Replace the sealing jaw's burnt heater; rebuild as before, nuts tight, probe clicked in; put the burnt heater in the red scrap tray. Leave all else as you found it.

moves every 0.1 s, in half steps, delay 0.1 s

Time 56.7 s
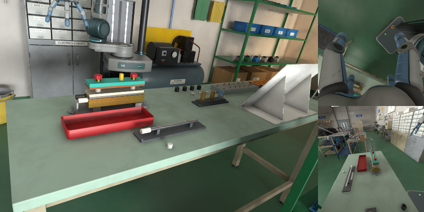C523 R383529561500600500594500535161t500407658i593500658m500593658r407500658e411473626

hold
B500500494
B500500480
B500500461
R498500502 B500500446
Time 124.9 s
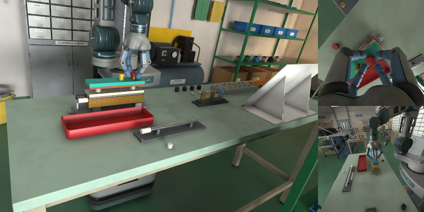C523 R483560476500600500553500415040t500471657i529500657m500530658r471500657e438472527

R502500500500618500500
R500500500500618500500
R500498500500620498500
R500500500500620498500
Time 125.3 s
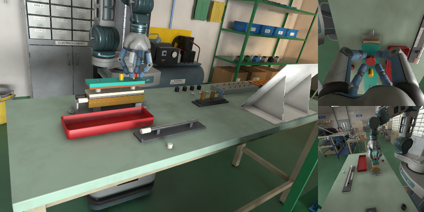C523 R483560476500600500471500404040t500471657i529500657m500530658r471500657e438472527

R500500500500620500500
R500500500500620500500
R500500500500620500500e498500500
R500500500500618500500
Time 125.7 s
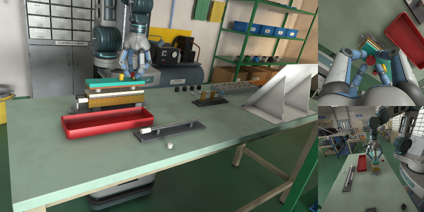C523 R483560476500600500408500460040t500471657i529500657m500530658r471500657e439472528

R498500502500618500500
R500500500500594500500
R502500500500548500500
hold
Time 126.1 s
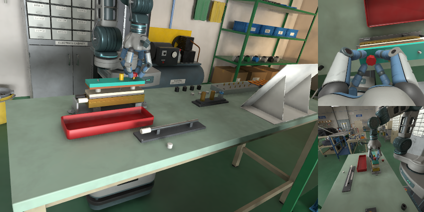C523 R483560476500600500407500538040t500471657i529500657m500530658r471500657e439473528

hold
hold
Rt500511500i489500500m500489500r511500500
Rt500503499i495500498m500494498r504500499
Rt500503500i496500500m500496500r503500500
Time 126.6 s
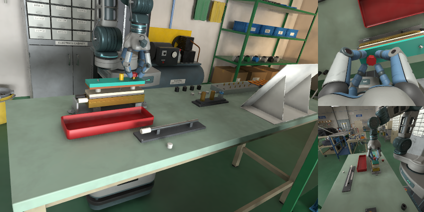C523 R483560476500600500410500543037t500472657i528500657m500528658r472500657e439473528

R500500500500492500500t500505500r504500500
R500498500500452500500t500504501i501500501r503500501
R500498500500410500500t500505500r504500500
R498500500500388500500t500503498i495500498m500494498r504500498
